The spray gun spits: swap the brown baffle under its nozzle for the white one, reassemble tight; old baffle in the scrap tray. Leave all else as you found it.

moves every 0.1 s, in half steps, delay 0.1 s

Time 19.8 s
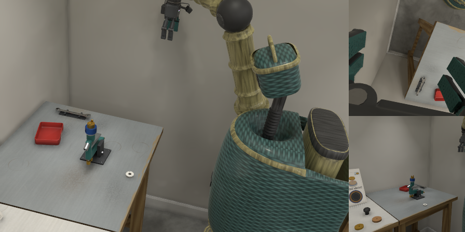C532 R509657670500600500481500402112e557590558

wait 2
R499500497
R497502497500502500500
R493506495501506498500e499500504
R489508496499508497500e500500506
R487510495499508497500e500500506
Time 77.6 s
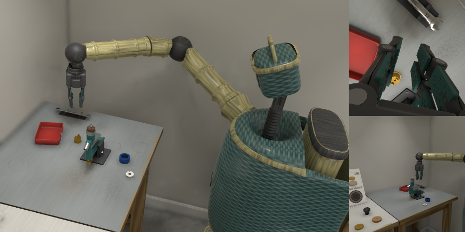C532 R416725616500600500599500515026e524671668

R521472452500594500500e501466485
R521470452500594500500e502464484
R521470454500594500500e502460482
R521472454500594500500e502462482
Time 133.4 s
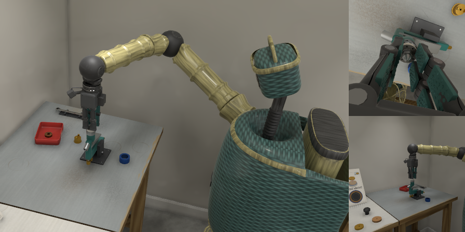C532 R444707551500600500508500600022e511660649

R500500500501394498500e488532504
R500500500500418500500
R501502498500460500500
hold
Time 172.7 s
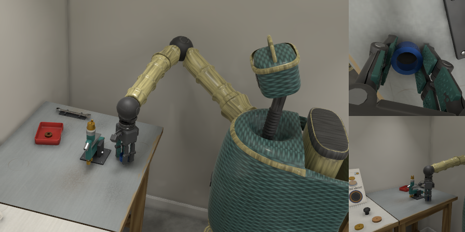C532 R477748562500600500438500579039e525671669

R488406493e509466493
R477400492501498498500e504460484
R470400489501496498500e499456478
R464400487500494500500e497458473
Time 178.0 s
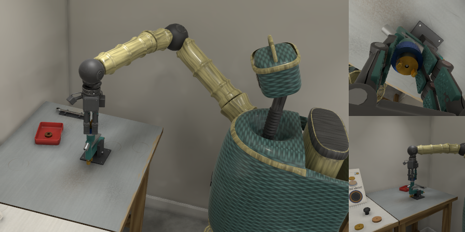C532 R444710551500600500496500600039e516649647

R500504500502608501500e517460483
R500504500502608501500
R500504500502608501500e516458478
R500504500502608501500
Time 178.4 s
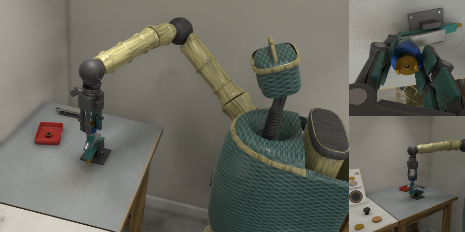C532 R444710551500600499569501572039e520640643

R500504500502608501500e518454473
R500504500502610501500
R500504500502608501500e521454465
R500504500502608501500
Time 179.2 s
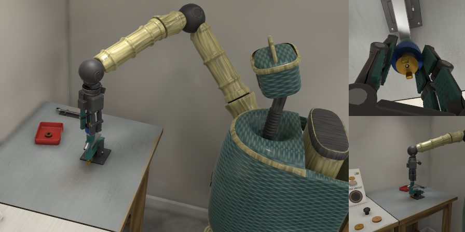C532 R444710551500600499570500429039e529620629

R500504500502608501500e526450441
R502504501502608501500
R502504501503608499500e525452430
R502504501503608499500
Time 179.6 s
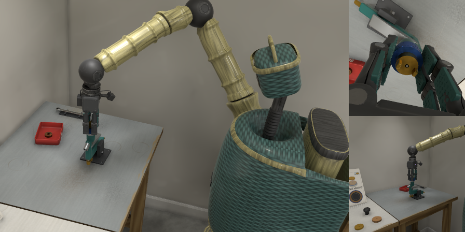C532 R444710551500600499498499400039e534610618

R500502500503608499500e526458418
R500502500503608499500e524462415
R500502500503608499500
R500502500504608499500e524468404
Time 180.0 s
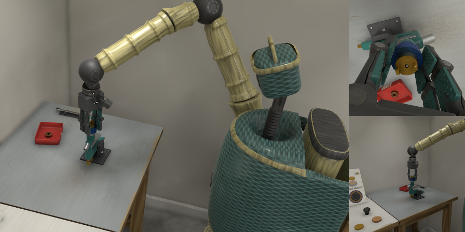C532 R444710551500600499427499432039e540601602

R500502500504608499500
R500502500503608499500e522478399
R500502500503608499500
R500502500503608499500e519490396
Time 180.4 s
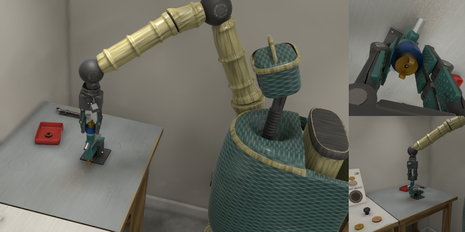C532 R444710551500600499400500506039e545595582

R500502500503608499500
R500502500503600499500e515502401
R500500500503562499500
R500500500503522499500
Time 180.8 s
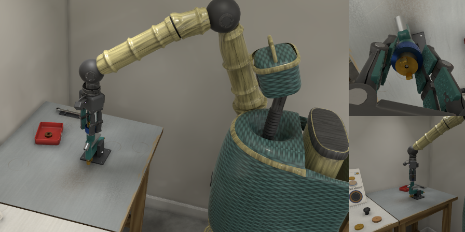C532 R444710551500600499433500575039e548594561

hold
hold
R500500500502500501513
hold
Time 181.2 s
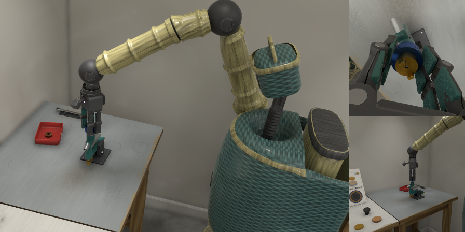C532 R444711550500600499441500581039e549594558

hold
hold
R500500500500492500500
R500500500498454499500
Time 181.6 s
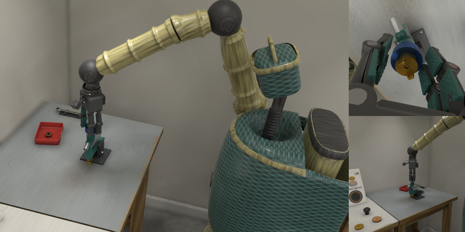C532 R444711551500600500441500581053e549594557

R500502500499416497500e485498584
R499500502501396498500
R500500500500392500500e480508603
R501500498498392499500
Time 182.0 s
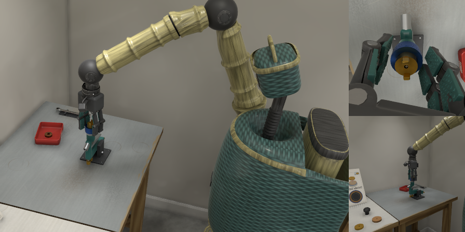C532 R444711551500600500409500541053e546594571

R502500501498394499500
R499500502498394499500e476524596
R501500498501392498500
R500500500501392498500e472536590
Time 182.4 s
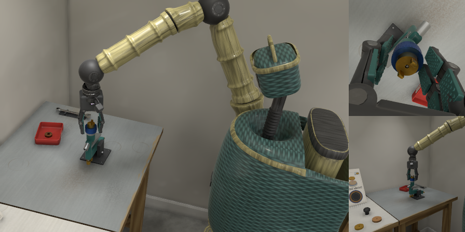C532 R444711551500600500407500463052e542598592

R501500498498392499500
R500500500498392499500
R500500500498394499500e471544575
R501500498501394498500e470550572
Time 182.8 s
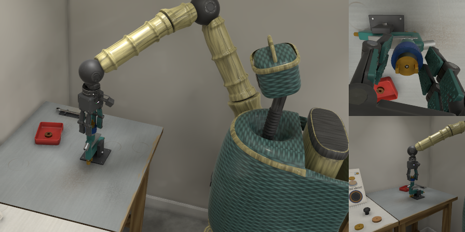C532 R444711551500600500463500407053e537605610

R500502500501394498500
R500500500498394499500
R501498498498392499500e473550558
R501500498500392500500
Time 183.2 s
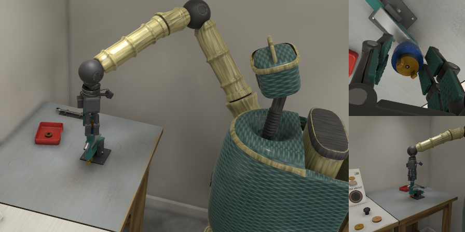C532 R444711551500600500540500408053e531616624

R500502500501392498500e473552545
R501502498499392497500
R501500498499394497500e476550538
R500500500500394500500
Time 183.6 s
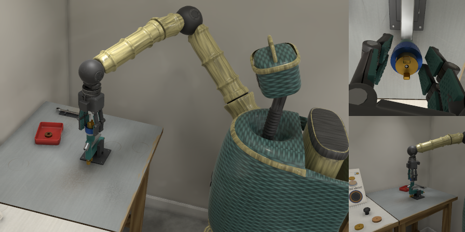C532 R444711551500600500594500465053e525627634

R501500498500392500500e478548530
R501500498498392499500
R500500500499392497500e480548525
R500500500500392500500
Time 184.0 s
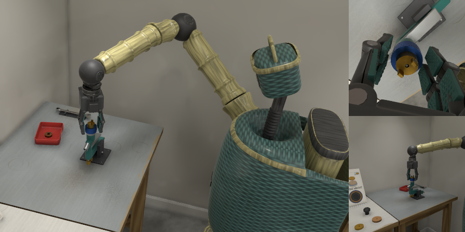C532 R444711551500600500590500543053e521637641

R501500498500392500500e480544520
R500500500500392500500
R498502499501392498500e482542515
R500500500501392498500
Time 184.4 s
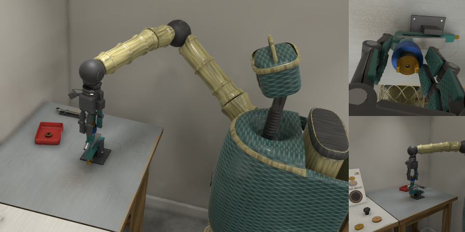C532 R444711551500600500532500595053e517646646

R500500500501392498500e484540514
R501500498498394499500
R501500498498400499500e486536510
R500498500500436500500
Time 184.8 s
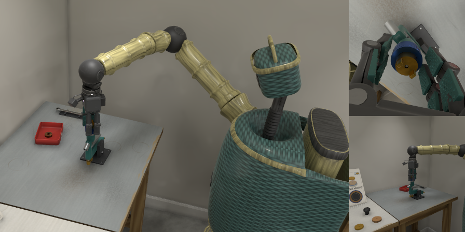C532 R444711551500600500455500589052e514654648

R500500500
hold
R501500498500500500500
hold
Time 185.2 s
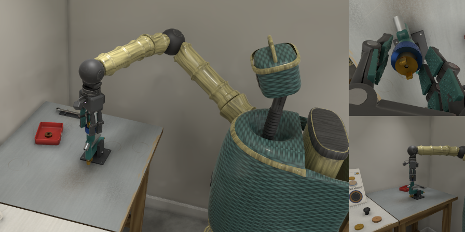C532 R444711551500600500431500573053e513657649

hold
R500500500500500500460
R500500500500500500460
R500500500500500500460
R500500500500500500460
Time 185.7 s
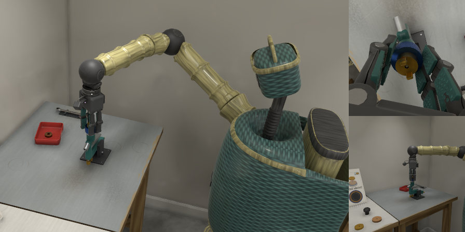C532 R444711551500600500431500573040e513657649

R500500500500508500500
R500500500500546500500
R500500500502584501500e509474493
R500500500502604501500
